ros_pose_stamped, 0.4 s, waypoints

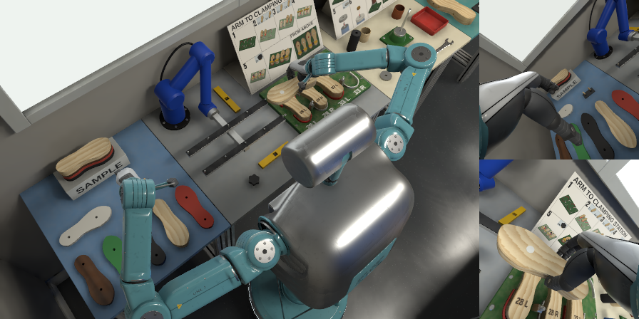R 494 -323 155, 0 0 -100, 98 -17 0, 46, tips 15 15 124, 20 77 125, 4 76 125. L 399 389 331, 0 0 -100, -100 0 0, 96, tips 15 12 123, 21 -106 124, 4 -106 125. Base. Camera -130 463 1345, 37 -31 -88, -64 -77 0
right_pose: {position: {x: 0.4941, y: -0.3231, z: 0.1546}, orientation: {x: -0.766, y: -0.643, z: -0.001, w: 0.001}}
right_gripper: {position: 0.0464}
right_thumb: {thumb_x: 0.0149, thumb_y: 0.0153, thumb_z: 0.1241}
right_index: {index_x: 0.0205, index_y: 0.0771, index_z: 0.1254}
right_middle: {middle_x: 0.0041, middle_y: 0.0763, middle_z: 0.1250}
left_pose: {position: {x: 0.3994, y: 0.3892, z: 0.3311}, orientation: {x: 0.707, y: -0.707, z: 0.000, w: 0.000}}
left_gripper: {position: 0.0960}
left_thumb: {thumb_x: 0.0152, thumb_y: 0.0120, thumb_z: 0.1231}
left_index: {index_x: 0.0212, index_y: -0.1057, index_z: 0.1242}
left_middle: {middle_x: 0.0041, middle_y: -0.1062, middle_z: 0.1253}
base: {forward: 0.0000, left: 0.0000, turn_left: 0.000}

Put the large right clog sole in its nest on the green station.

right_pose: {position: {x: 0.4918, y: -0.4226, z: 0.1446}, orientation: {x: -0.914, y: -0.406, z: 0.002, w: -0.001}}
right_gripper: {position: 0.0314}
right_thumb: {thumb_x: 0.0171, thumb_y: 0.0422, thumb_z: 0.1180}
right_index: {index_x: 0.0202, index_y: 0.0595, index_z: 0.1221}
right_middle: {middle_x: 0.0044, middle_y: 0.0668, middle_z: 0.1224}
left_pose: {position: {x: 0.3993, y: 0.3892, z: 0.3313}, orientation: {x: 0.707, y: -0.707, z: 0.000, w: 0.000}}
base: {forward: -0.0001, left: 0.0001, turn_left: 0.000}
